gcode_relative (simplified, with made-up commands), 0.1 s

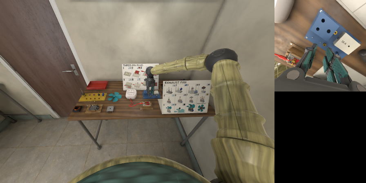R 825 -205 75, -18 -5 -98, 26 -97 0, 30. Camera 134 -8 709, 75 -7 -66, -9 -100 0

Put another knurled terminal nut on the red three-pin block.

G91 G1 X-1.0 Y-4.7 Z-0.8 A-0.2 B0.2 C4.1 S30.3
